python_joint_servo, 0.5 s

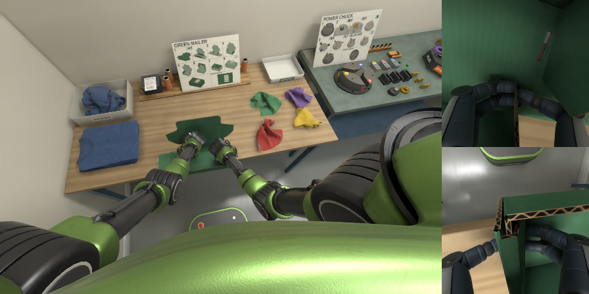R joints -22 4 69 -32 -82 -57, 456 -115 807, 13 14 -98, 1 99 15, 22, tips 0 -19 127, 12 21 131, -12 20 128. L joints -26 24 36 -36 -84 -43, 512 95 798, 9 3 -100, -13 99 2, 0, tips 0 9 123, 12 -7 124, -12 -4 127. Torso joints 804. Base. Camera 87 -14 1787, 41 -9 -91, -21 -98 0
right.servo_j([-0.390, 0.067, 1.199, -0.553, -1.430, -0.988])
right.gripper.move(0.022)
right.move_thumb(0.000, -0.019, 0.127)
right.move_index(0.012, 0.021, 0.131)
right.move_middle(-0.012, 0.020, 0.128)
left.servo_j([-0.447, 0.424, 0.631, -0.634, -1.458, -0.754])
left.gripper.move(0.000)
left.move_thumb(0.000, 0.009, 0.123)
left.move_index(0.012, -0.007, 0.124)
left.move_middle(-0.012, -0.004, 0.127)
torso.move(0.804)
base.move(0.000, 0.000, 0.000)

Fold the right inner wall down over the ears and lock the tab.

right.servo_j([-0.266, 0.007, 1.285, -0.379, -1.296, -1.152])
right.gripper.move(0.002)
right.move_thumb(0.000, -0.006, 0.121)
right.move_index(0.012, 0.008, 0.124)
right.move_middle(-0.012, 0.016, 0.126)
left.servo_j([-0.450, 0.459, 0.535, -0.642, -1.412, -0.716])
left.move_thumb(0.000, 0.000, 0.120)
left.move_index(0.012, -0.001, 0.124)
left.move_middle(-0.012, -0.001, 0.125)
torso.move(0.802)
